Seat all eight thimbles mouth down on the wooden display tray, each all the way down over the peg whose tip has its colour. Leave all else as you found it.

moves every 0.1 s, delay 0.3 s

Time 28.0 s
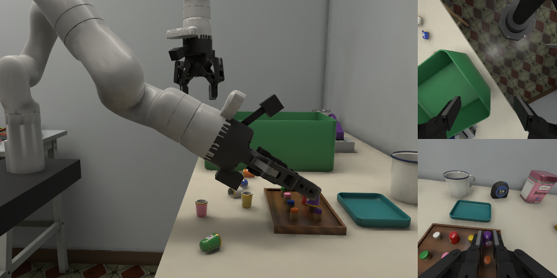C511 R537544382588547494495495400016e424444406 L493519490501600492420506560085e420411510

hold
hold
hold
R500501500
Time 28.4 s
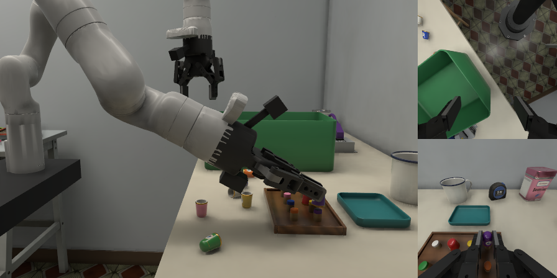C511 R538544382589546494494500400016e424444405 L493519490501600492421506560085e421411510

R500503499501500499500
R500505499
R500506499500500499500
R500505500
R500505501
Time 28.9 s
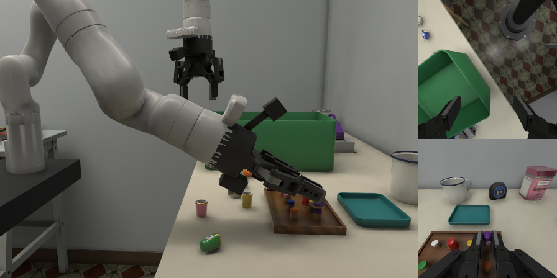C511 R538545382589545495494501400016e425445405 L493519490501600492420506560085e421411510

R500506501
R500506500
R500506500
R500506500
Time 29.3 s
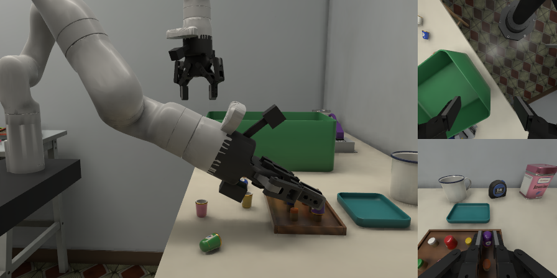C511 R538547382589545495494500400016e426447407 L493519490501600492420506560085e421411510

R500506500
R500504500500500500510
R500504500500500501508
hold
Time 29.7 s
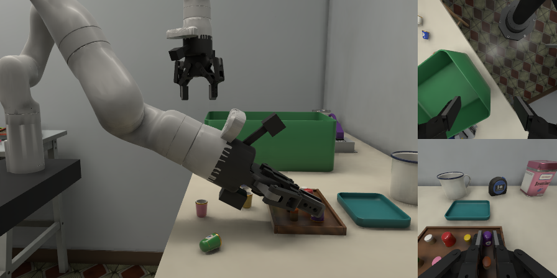C511 R538550382589544495494500400016e428449407 L493519490501600492421506560085e421411510

R500500500500500500500
hold
hold
hold
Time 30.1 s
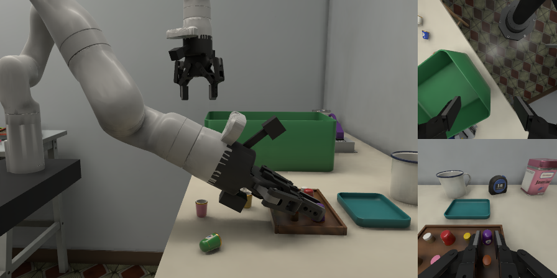C511 R538551382589545495494500400025e428450407 L493519490501600492420506560085e421411510

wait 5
R500496500
R499491501499500501500
R494484508498497505500
R488481517497493510500
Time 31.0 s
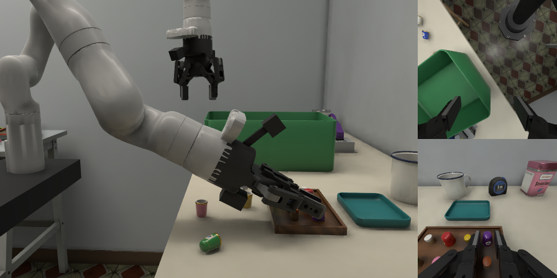C511 R538550382589544495494500400025e427449407 L493519490501600492420506560085e421411510

R483485521496491514500
R480494524496489516507
R480498525496488516500
R481498524496488516500
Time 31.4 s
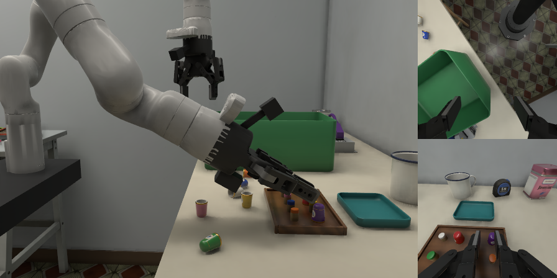C511 R535543387585553499501496400025e421435400 L493519490501600492420506560085e421411510

R481499524497487515500
R482500522498488513500
R484501521498488513500
R483503524498487514500
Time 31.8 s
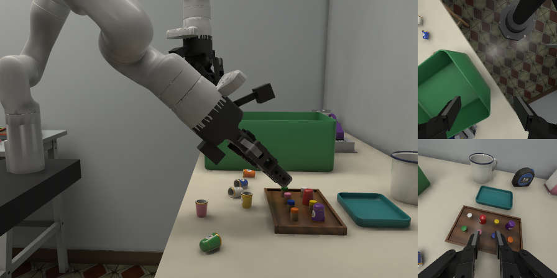C511 R526542398569572508520492402032e420424383 L493519490501600492421506560085e420411510

R483504523499487513500
R483506523500487513500
R486506517501489511500
R491504511501493507500
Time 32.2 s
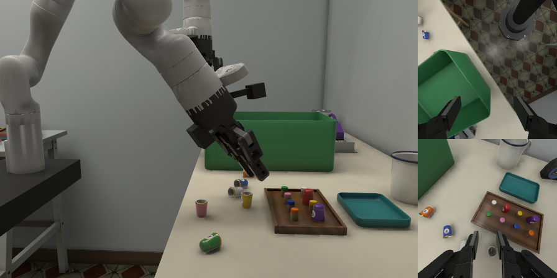C511 R518543408552584516540493408032e424424368 L493519490501600492421506560085e420411510

R496503506501497504500
hold
R500502501
R500501501
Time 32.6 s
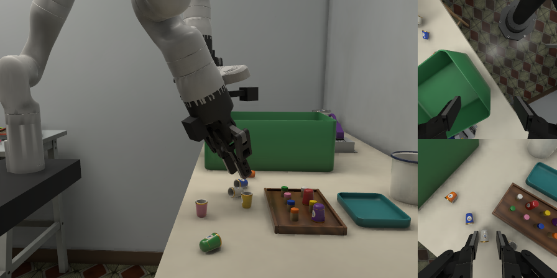C511 R513544414538590522552499415032e429427361 L493519490501600492421506560085e420411510

R500501501500499500500
hold
hold
R500504500
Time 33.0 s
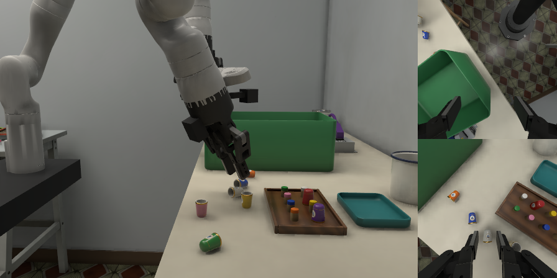C511 R512545415537590523553500415032e429427361 L493519490501600492420506560085e421411510

R499510500
R499515500500499500500
R500516500
R500513499
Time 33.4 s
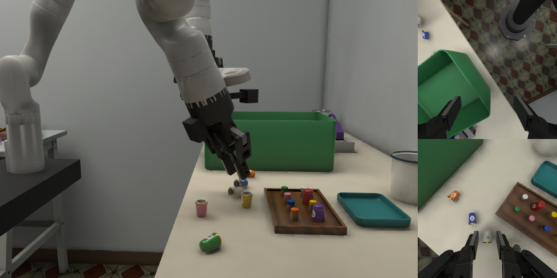C511 R513546415537590523553500415032e430428361 L493519490501600492420506560085e421411510

R499510500501500500484
R500506501
R500504499
hold
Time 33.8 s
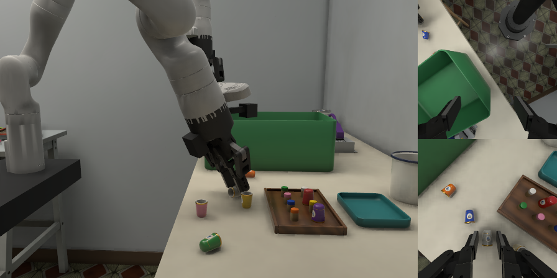C511 R512553415537590524554500416032e433431362 L493519490501600492420506560085e421411510

hold
R500500500500500500496
R500500500500500500496
hold
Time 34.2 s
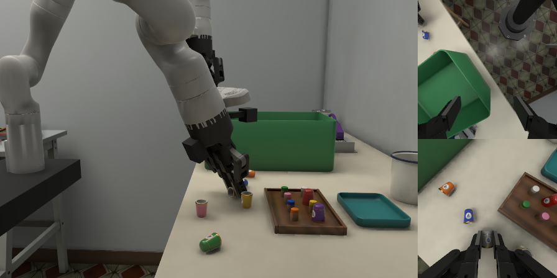C511 R512554415537590524554500416018e433431361 L493519490501600492420506560085e421411510

hold
R500496500
R500491500500502501500
R499486499500510504500
R496486497500519507500
R495490497499524508500
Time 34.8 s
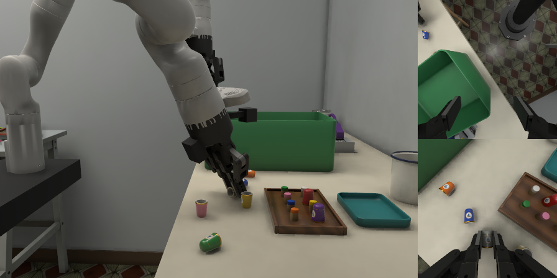C511 R512553414537590524553501415018e432430362 L493519490501600492420506560085e421411510

R496495497499525508500
R495500497499525507500
R495501496498525506500
R496501497497525505500
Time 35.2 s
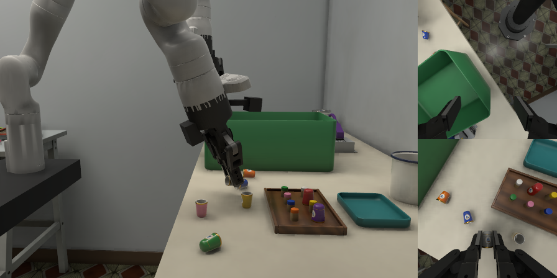C511 R511547413533593514526505404018e428428372 L493519490501600492421506560085e421411510

R496500496497526504500
R495500496497526503500
R496500496497526503500
R495501497497526502500
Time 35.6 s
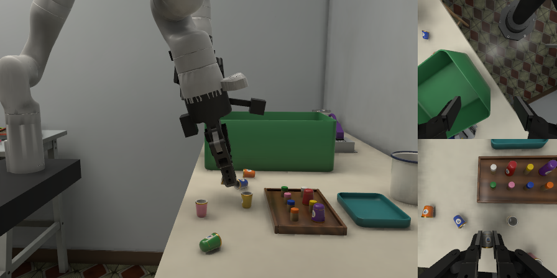C511 R508547411526596498481503402018e426430384 L493519490501600492420505560085e421411510

R495501496496525501500
R496501497495525500500
R496501496495526500500
R495501496495526499500
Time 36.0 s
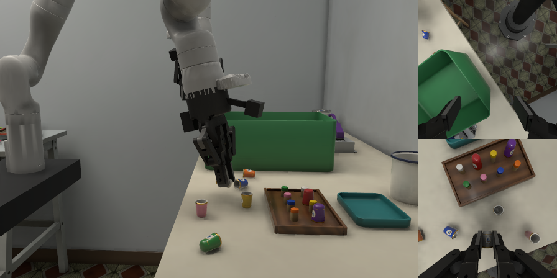C511 R506547410521597487448499415018e425435394 L493519490501600492420506560085e421411510

R496501496495526498500
R495501496494526497500
R495502496493525496500
R496504496494524496500
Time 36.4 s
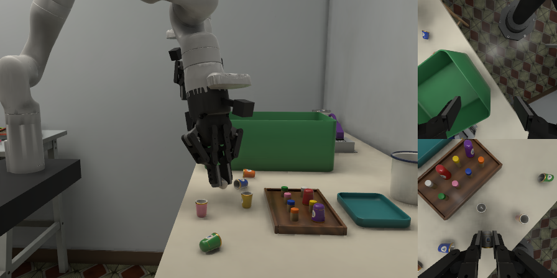C511 R504547408514595473418495442018e426443403 L493519490501600492420506560085e421411510

R496510496494522496500
R497513497495517496500
R498513499497508498500
R500509499499502500513
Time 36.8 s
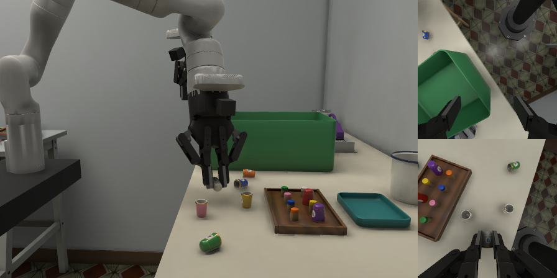C511 R503548406507592460402498478018e428454410 L493519490501600492420506560085e421411510

R501505499
hold
hold
hold
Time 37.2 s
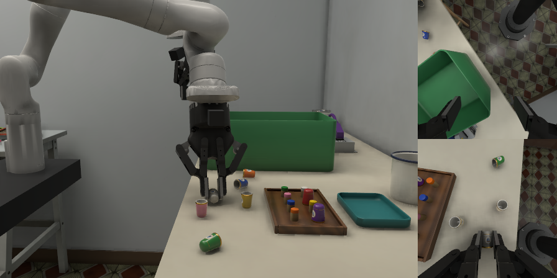C511 R502554406504590456401499489018e429458413 L493519490501600492421506560085e421411510

hold
hold
R500500500
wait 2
R500496500
R500490500502500500500
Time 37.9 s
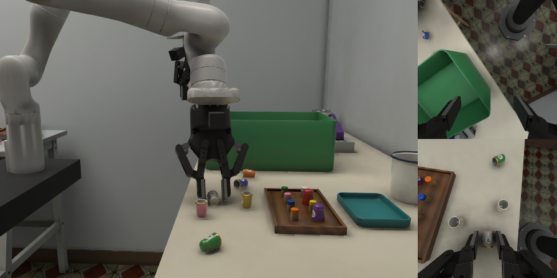C511 R502554406504590456401499489031e429458412 L493519490501600492420506560085e421411510

R501485498515500501500
R501485496528500503500
R501489492533501504500
R499496498535500504500
R500499497534500503500
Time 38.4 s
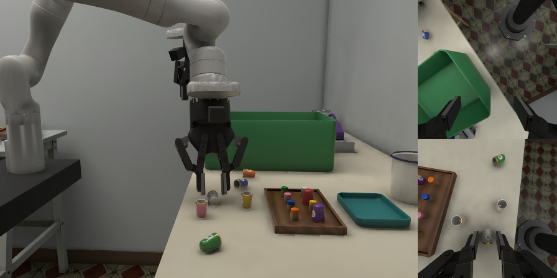C511 R502548404502597476401500489031e429446401 L493519490501600492421506560085e421411510

R501498495532501503500
R500499497527501503500
R501499497519500502500
R500500500511500501500
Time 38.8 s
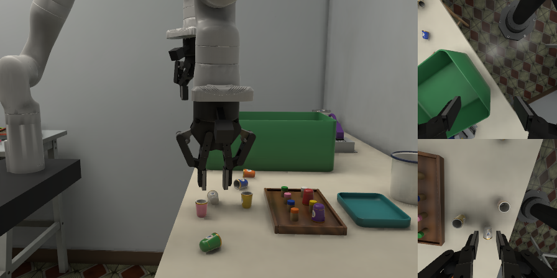C511 R502547403497598520401499489031e435436372 L493519490501600492421506560085e420411510

R499501500505500501500
hold
R501501499501500500500
hold
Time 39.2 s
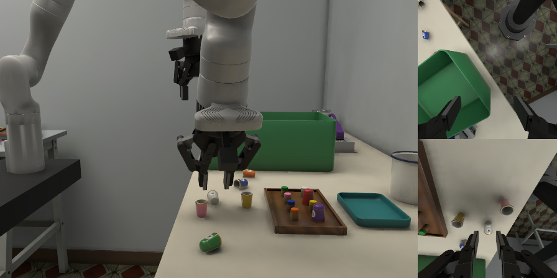C511 R502547403495591542401500489031e438437360 L493519490501600492421506560085e420411510

hold
R499504501500499500500
R499508501500497500500
R499512501500497500500
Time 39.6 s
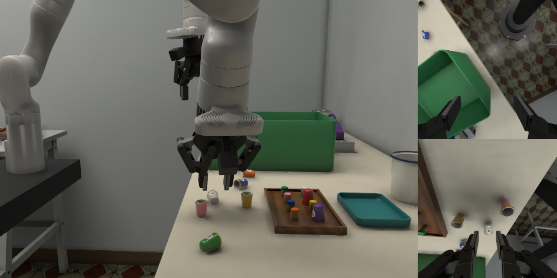C511 R502547402495590543401500489031e438437360 L493519490501600492421506560085e421411510

R501511500
R500509500
R500507500500500500482
hold
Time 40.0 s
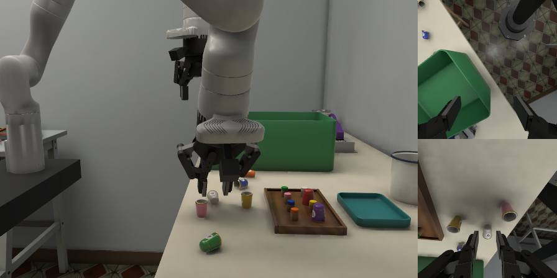C511 R502551403493590543401500486031e440440360 L493519490501600492420506560085e421411510

R500502500
R500501500
hold
hold
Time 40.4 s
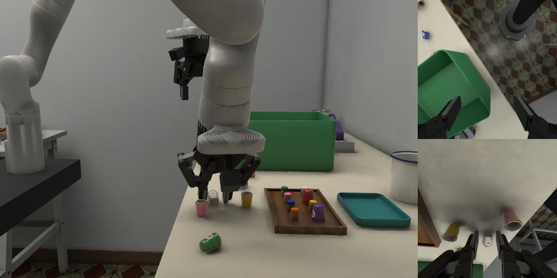C511 R502553403493590543401500485031e441440360 L493519490501600492420506560085e421411510

hold
hold
R500500500500500500494
hold
